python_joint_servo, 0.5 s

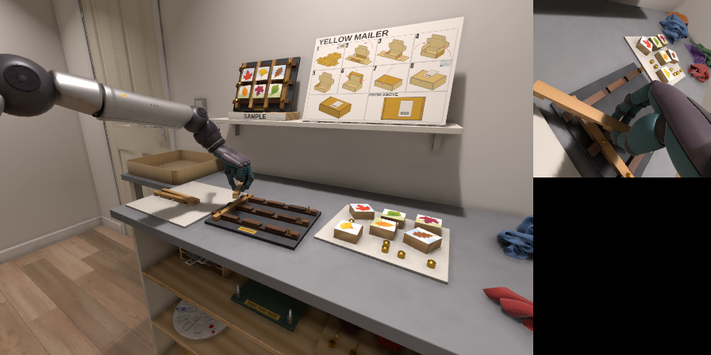R joints -18 46 -18 57 -22 60 69, 728 17 906, 1 0 -100, 60 -80 1, 11, tips 15 33 125, 24 59 126, 6 60 125, -10 43 56, -22 41 51. Torso joints 528. Base. Camera 260 -518 1153, 71 64 -30, 66 -75 -1
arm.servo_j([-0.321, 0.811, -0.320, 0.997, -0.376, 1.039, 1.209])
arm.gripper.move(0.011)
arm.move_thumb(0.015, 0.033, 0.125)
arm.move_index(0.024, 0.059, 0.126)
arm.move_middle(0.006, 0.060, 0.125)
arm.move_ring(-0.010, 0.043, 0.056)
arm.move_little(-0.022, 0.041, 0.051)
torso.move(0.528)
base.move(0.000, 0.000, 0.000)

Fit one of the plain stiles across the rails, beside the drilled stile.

arm.servo_j([-0.290, 0.852, -0.419, 0.967, -0.339, 1.211, 1.445])
arm.gripper.move(0.000)
arm.move_thumb(0.017, 0.048, 0.120)
arm.move_index(0.022, 0.049, 0.123)
arm.move_middle(0.005, 0.054, 0.122)
arm.move_little(-0.021, 0.041, 0.051)
